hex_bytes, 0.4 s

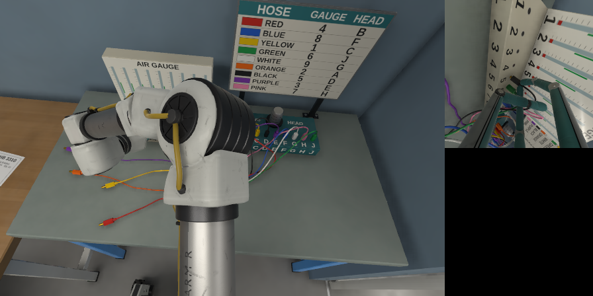R -170 614 485, 32 54 78, 25 -84 48, 36, tips 0 53 154, 8 6 199, -6 7 200. Base. Camera 692, 5 84 54, 100 -6 0

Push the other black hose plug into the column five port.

7FB74584D82A7D67CCD978008008008037EF7FA7FB7EA7F9800800800
